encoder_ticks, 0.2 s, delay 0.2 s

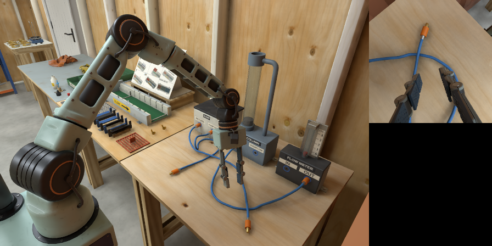R joints -21 48 -38 95 10 50 99, 515 -142 85, -15 -31 -94, -91 41 0, 40. Torso joints 376. Base. Camera -15 -490 670, 58 64 -50, 74 -67 -2
1813,2591,1619,3133,2162,2620,3178,40,376,0,0,2048

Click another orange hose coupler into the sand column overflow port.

1889,2622,1588,3109,2211,2667,3244,40,376,0,0,2048
